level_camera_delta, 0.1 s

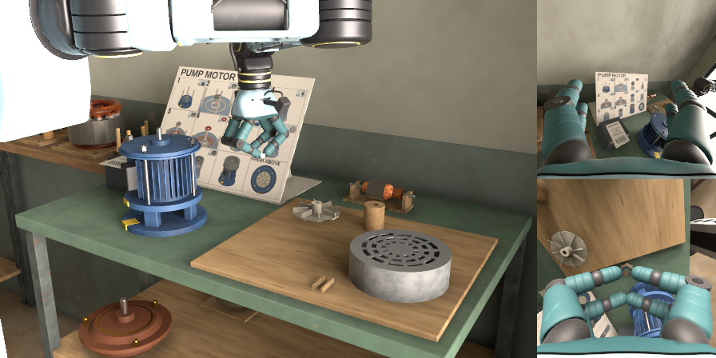R -27 309 1039, 0 100 -1, -77 -1 -64, 9, tips 19 -13 109, 19 13 109, -19 7 108, -19 -7 108. L -515 68 1336, 93 7 35, 36 -31 -88, 112, tips 19 66 131, 19 -66 131, -19 -66 131, -19 66 131. Base. Camera 472, 0 32 95, 100 1 0

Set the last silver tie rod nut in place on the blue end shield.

R455487549501496500496t500502499i500498499m500499499r500501499 L500500500500500500500 B500500500
